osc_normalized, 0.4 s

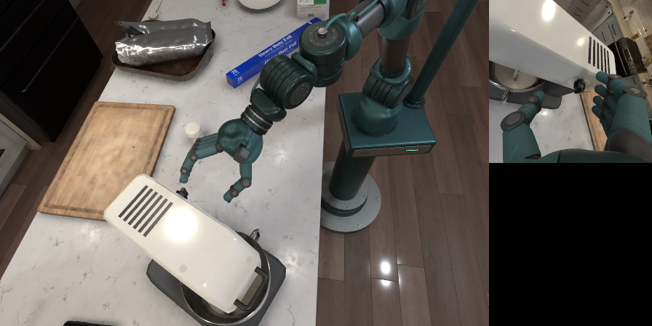R 496 -552 1255, 46 -67 -59, -35 -74 57, 83, tips 0 -53 145, 35 47 147, 12 48 147, -12 48 147, -35 47 146. Camera 781 -426 1790, -51 -8 -85, 1 99 -10

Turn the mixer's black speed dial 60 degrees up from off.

[-0.136, -0.127, -0.045, 0.032, -0.299, -0.307, -0.27, 0.000, 0.011, 0.005, 0.000, 0.005, 0.001, 0.000, 0.007, -0.002, 0.000, 0.004, 0.001, 0.000, 0.005, -0.002]
